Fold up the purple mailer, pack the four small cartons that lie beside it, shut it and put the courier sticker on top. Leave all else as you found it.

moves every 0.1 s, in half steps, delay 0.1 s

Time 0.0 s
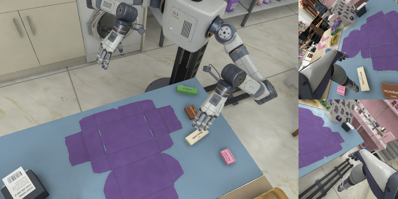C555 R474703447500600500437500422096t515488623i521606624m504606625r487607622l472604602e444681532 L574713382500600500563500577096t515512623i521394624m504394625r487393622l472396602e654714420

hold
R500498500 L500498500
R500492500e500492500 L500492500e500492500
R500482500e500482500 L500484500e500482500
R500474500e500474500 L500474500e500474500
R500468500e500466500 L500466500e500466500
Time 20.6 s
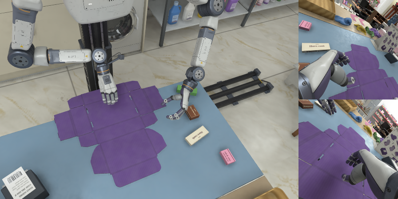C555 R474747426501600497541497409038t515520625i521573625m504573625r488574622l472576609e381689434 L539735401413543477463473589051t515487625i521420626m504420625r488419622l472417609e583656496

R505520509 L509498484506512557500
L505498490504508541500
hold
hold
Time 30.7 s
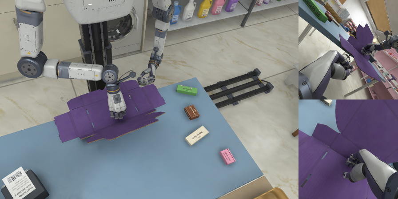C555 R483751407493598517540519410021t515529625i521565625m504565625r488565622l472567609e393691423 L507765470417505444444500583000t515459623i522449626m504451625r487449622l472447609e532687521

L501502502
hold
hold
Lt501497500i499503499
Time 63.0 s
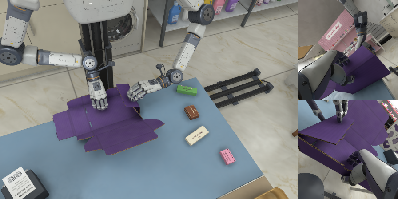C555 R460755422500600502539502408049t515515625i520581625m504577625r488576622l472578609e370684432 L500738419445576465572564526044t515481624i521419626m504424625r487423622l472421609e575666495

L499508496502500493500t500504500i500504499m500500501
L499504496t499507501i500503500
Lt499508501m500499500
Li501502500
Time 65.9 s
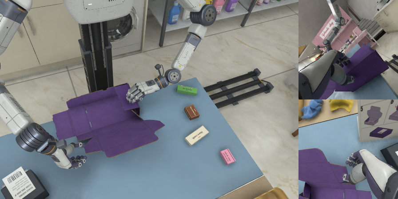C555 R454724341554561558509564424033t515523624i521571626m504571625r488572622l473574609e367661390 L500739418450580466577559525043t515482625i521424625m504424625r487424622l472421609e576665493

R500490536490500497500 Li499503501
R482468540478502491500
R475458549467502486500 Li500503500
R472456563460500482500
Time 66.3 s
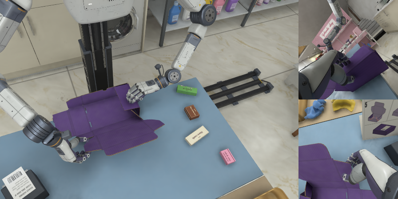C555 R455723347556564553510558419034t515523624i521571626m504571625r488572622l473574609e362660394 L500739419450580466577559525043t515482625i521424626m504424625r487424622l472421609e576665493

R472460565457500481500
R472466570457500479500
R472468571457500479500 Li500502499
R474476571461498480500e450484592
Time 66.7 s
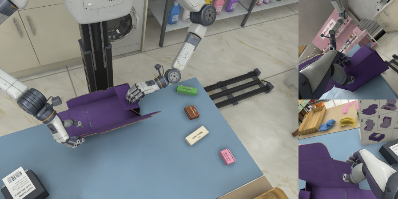C555 R449715359565569532515530406034t515523624i521571626m504571625r488572622l473574609e345651407 L499739418450580466577559525043t515482625i521425626m504424625r487424622l472421609e576665493

R474484571464498481500e466506612
R473492567464498481500e481526636
R469498568459500481500e496534661
R469502562462502484500
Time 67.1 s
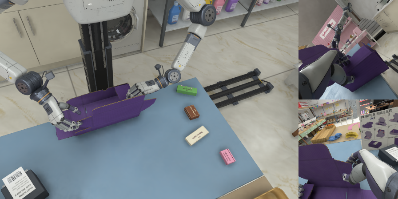C555 R444711373574566515519501402034t515523624i521571626m504571625r488572622l473574609e337651429 L499739418450580466577559525043t515482625i521424625m504424625r487424622l472421609e576665493

R480502539
R493504511493502498500 Li501504500
hold
hold
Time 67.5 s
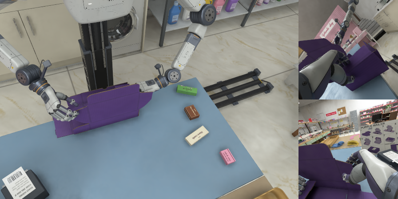C555 R440710381578562503517483403034t515523624i521571626m504571625r488572622l473574609e338654449 L500739419450580466577559525043t515482625i521424625m504424625r487424622l472421609e576665493

Li500504500
R498500501
L498506501504500492500t500497500i499503500m500501500r500501500l500502500
L489512500511502473500t501493499i499504499m500502500
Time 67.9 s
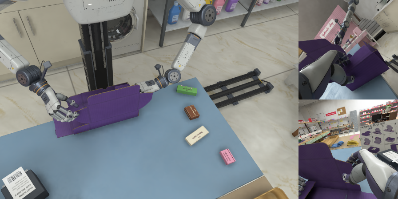C555 R440711381578562503517483403034t515523624i521571626m504571625r488572622l473574609e338655449 L499739419450580466577559525043t515482625i522424626m504424625r487424622l472421609e576666493

L483518500517502458500t501491498i500505499r500505500l500506500
L485524499518498455500t500494499
L487528500516496460500
L490532501515494465500i500503500
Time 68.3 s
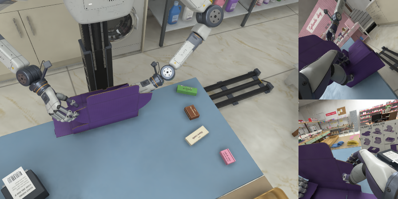C555 R441711381578562503517483403034t515523624i521571626m504571625r488572622l473574609e338655449 L498741419466590473587541528036t515476623i520425625m504425625r487427622l472426610e582658481

L493532498515496465500t501497500i500503500m500503500r500502500l500502500
L500530500514496467500t501496499
L504526501509496471500t501495499i500503500r500502500
L506522504505496479500t500495500i500504500m500502500l500502500
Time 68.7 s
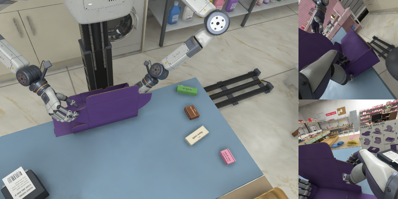C555 R440711381578562503517483403034t515523624i521571626m504571625r488572622l473574609e338655449 L497748419492598482593513535032t515475624i521427625m504427625r487430622l472429609e579646452

L506516504501498485500t500495500i500504500r500502499
L508512504500500489500t500494499i500505499m500503499r500502499l500502500
L508508504499500492500t501493498i500506499m500504499l500503500e492498490
L507504502t501493498i500506499m500504499e501502502
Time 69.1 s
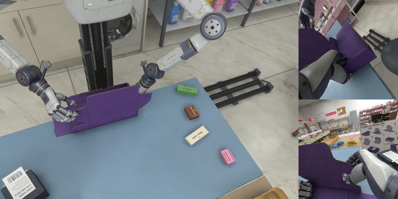C555 R440711381578562503517483403034t515523624i521571626m504571625r488572622l473574609e338655449 L499751420504599484593502537025t515470623i521430625m504430625r487432621l472431610e574642442

L505502502t501493498i500506499e505504509
L505500502t500494499i500506499m500503500e508502512
L505498502t500494499i500506499m500503500l500501500e509502514
L505498502t501492498i500507499m500504499l500502500e508502512
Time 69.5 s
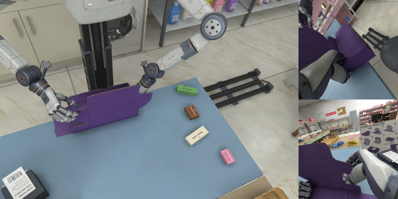C555 R440711380578562503517483403034t515523624i521571626m504571625r488572622l473574609e338655449 L500752420506598484593500537016t516465622i521434624m504433624r487433621l472433610e575643443

L505498502t501490497i500508498m500504499l500503500e508500512
R500500500 L505496502t501489497i499509498m500505499r500501500e508500512
L503494501t501488496i499510498e507498508
L500492500t501486495i499511497m500506498l500501500e506496504
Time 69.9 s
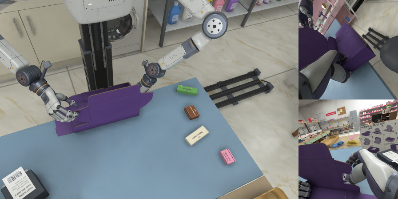C555 R440711380578562503517483403034t515523624i521571626m504571625r488572622l473574609e338654449 L501751420506598484593500537014t515464622i521435625m504435625r487433621l472436610e576643445

L499490498t502485495i500511497m500506498r500501500l500502500e503494501
L500490500t502485495e502494499
L500490500i500510497m501506498e503490497
L500492500i499510497r500501500l501503499e501494497
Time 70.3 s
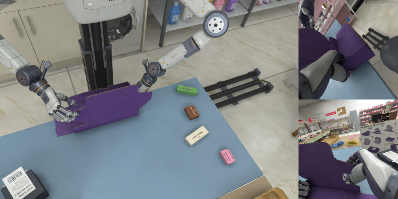C555 R440711381578562503517483403034t515523624i521571626m504571625r488572622l473574609e338655449 L501749420506598484593500537007t516460622i521439625m504438624r487434621l472438610e577642446

Lm500505499e501494497
Lt501486495i500510497r500501500
Lt502484493i500511496m500505498r500502500
Lt502481491i500512495m500506497
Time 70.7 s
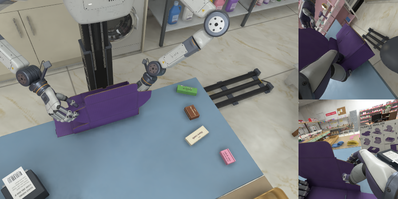C555 R440711381578562503517483403034t515523624i521571626m504571625r488572622l473574609e338655449 L501748421506598484593500537005t516460622i521440624m504440624r487435621l472439609e577641445

Lt502479491i499514495m500507497r501502500
Lt502479490r501502500
Lm501508497r500502500l500502500
Lt503478490i499515494r500502500
Lr500502499
hold
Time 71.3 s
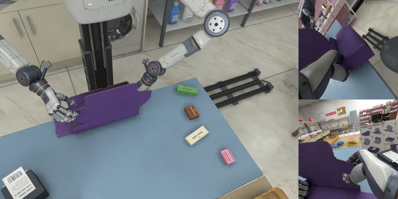C555 R440711381578562503517483403034t515523624i521571626m504571625r488572622l473574609e338655449 L501748420506598484593500537004t515459622i520441625m504440624r488439621l472439609e577641445

Lr500502500l500503499
L498498501
hold
hold
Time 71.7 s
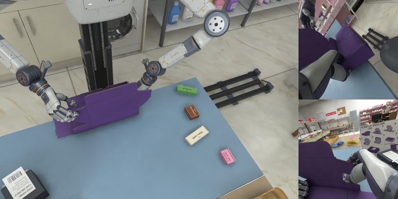C555 R440711381578562503517483403034t515523624i521571626m504571625r488572622l473574609e338655449 L501748421506598484593500536004t515459622i520441625m504440624r488439621l472440609e577641445

Lt502478490i500515494m500508497r500503499
hold
L501502502497500499500t502480491i500514495
L499510504482500498500t501484494i500512496m500506498r500502500e516540556
L498518507465502498500t501487495i501510497m500505498r500501500e522572603
L500524513454502495500t501489496i501509497l500501500e516584624
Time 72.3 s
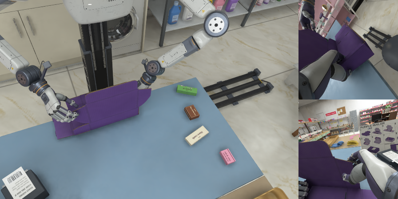C555 R440711380578562503517484403034t515523624i521571626m504571625r488572622l473574609e338655449 L501749421507597477593502536004t515460622i520441625m504441625r488440621l472441609e578643448

L501524510451504494500t500490496i500508497m500504498
L501528510452504491500t500491497i499507497
L503526508454504491500t500491497i499506498m500503498l501501500
L502522506470502494500t501492498i500505499m501503499l502502500
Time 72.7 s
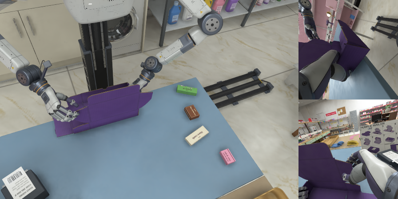C555 R440711381578562503517483403034t515523624i521571626m504571625r488572622l473574609e338655449 L501753421510584446595509531004t514461623i521442624m504441624r487440621l471440609e579658470

R499498496 Lt503490497m501502500
R486488486505502502500
R472478476508502504500i500499500r500498500l500498500 L503512501t502492498i500504499l500501500
R462478475499490503500t500505499i500497499m500499499 L491506499499502498500t501497499i500501499m500501499
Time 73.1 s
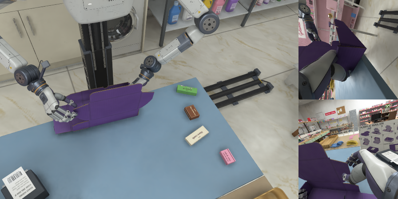C555 R438709379578563504517485402034t515523624i521571626m504571625r488572622l473574609e337653448 L501753421511579440595510530005t514461623i521442625m504441625r488440621l472441609e578662477

R459490481484474502500t500504500i500497500m500496500r500496500l500497500 L479500495502502499500t500501500i500499500m500499500r500499500l500499500
R472514480470460500500i500498500m500499500 L480492492504500501500t500503500i500496500m500496500r500496500l500498500
R487536481463452498500t500502501i500497501m500497501r500496500l500496500 L488478491510498503500t500504500i500494500m500494500r500494500l500496500
R497546480460448500500t500501500i500499500m499500500 L497442492521496505500t501510500i500492500m500493500r500492500l500491500e524450455
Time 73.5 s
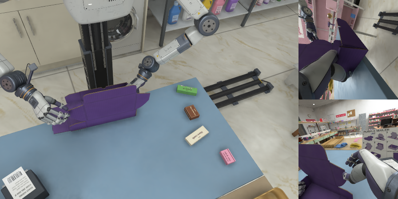C555 R432709375576564510535473410027t515526624i521568625m504569625r488568622l472570609e332643436 L498752420511581443595509531011t513465623i521439625m504439625r488438621l472439610e577663474

R498546482460448500500t500506499i500496499m500497500r500496500l500495500e527528433 L500410494531494508500t502510501m500494501e537416436
R498546482460448500500t500504500i500496500m500495500e533538444 L496404495538492518500i500496501l500493499e535404432
R498548484460446500500t500503500i500495500r500496500l500496500e537544449 L485418495543488525500t501502501i500499501m500499501l500498499e523418439
R498546484460448500500t500502500m500495500e542548451 L462454488538472523500e492468443
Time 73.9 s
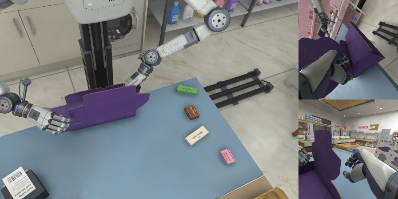C555 R431719372571568518563451440018t515531624i521563625m504565625r488563622l472565609e337648423 L497736420505592462592510537028t515475624i521432625m504432625r487431621l472429609e583649464

R498544484460448501500m500499500r500496500l500496500e547548453 L439490484530456513500t500498500i500501500m500501500r500501500l500501500
R498544484460448501500t500507498i500497499m500498499r500497500 L433530484523450505500
R500546481460448500500t500503500i500495500m500495500r500495500l500496500 L443560484517456500500
R500546483461448499500t500502501r500497500 L467584491510474499500
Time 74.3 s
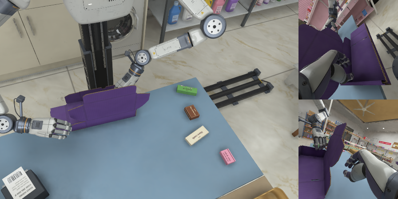C555 R431728369563574523578439483010t515535623i521559625m504562625r488559622l472561609e346657413 L486737418505598482577508564026t515474625i521433626m504432626r488432621l472430609e577651454

R504548486462448501500t500500501i500496500m500496500r500495500l500494500 L489594498e458560513
R515554495467456501500t500503501i500495500m500495500r500495500l500494500 L500580500e472542516
R527560505475468501500t500504500i500495500m500495500r500495500 L503556501e481528513
R537562514485482501500t500505500i500496500m500495500 L500528500e490514508
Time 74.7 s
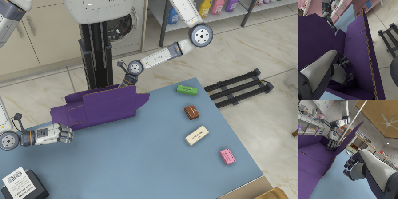C555 R432739367556580523576440524003t515537625i521554625m504555625r488553622l472554610e359665404 L483753417506599486572505570026t515473625i521433626m504432626r488432621l472430609e568663455

R536554519t500505500m500496500 Lt501500500e498506505
R526536512t500504498i500497499m500499499
R510514503500500500500t501510497i500494498m500498499 L504514499
Rt501509497m500498499 Lt503500501
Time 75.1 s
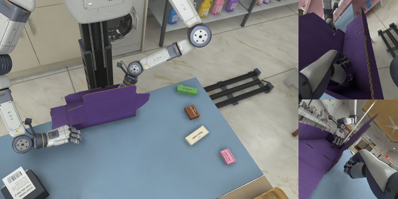C555 R438748370554581522575441531000t515541624i521551626m504551625r488551622l472553610e368672403 L482754417507599486572505569026t513474624i521433626m504433626r488432621l472430609e567665455

Rt500504499i500497499m500499500 Lt504500501
hold
R491500510500504500500
R470500530500510500500 Lt505500501
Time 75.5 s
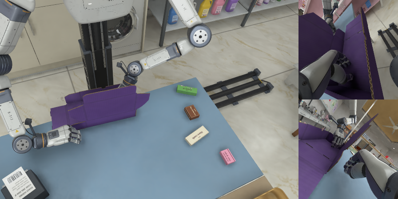C555 R438748370555581522575441531000t515542624i522551626m504550625r488551622l472553610e368672403 L482754417507599486572505569026t513474624i521433626m504433626r488432621l472430609e567664455

R457500552501518502500
R460496565500524500500 Lt505500501
R476496570500526500500
R494496572502530499500
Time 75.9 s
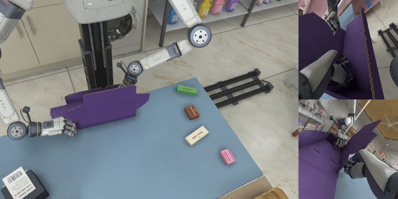C555 R431748379556581516578442523000t515542624i522551626m504550625r488551622l472553610e357668412 L482754417507599486572505569026t514474624i521433626m504433626r488432621l472430609e567664455

R513498572501536497500 Lt506500501
R531500568499546498500i499497499
R544500559501554502500
R557496548501556504500 Lt506500500
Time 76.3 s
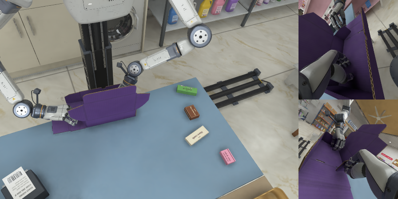C555 R434747394559581499581441499000t515541624i521551626m504550625r488551622l472553610e347665428 L482754417507599486572505569026t514474625i521433626m504433626r488432621l472430609e567664455

R566492532501554508500t501504499
R574490518502552512500
R573492504505552513500
R565496492507554513500 Lt507499501
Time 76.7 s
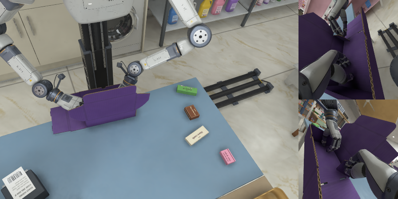C555 R446746399549585480578447467000t515541624i521551626m504549625r488551622l472553610e349668449 L483754417507599486572505569026t514474624i521433626m504433626r488432621l472430609e567664455

R547500488506544511500
R524500491
R507500495501506502500
hold
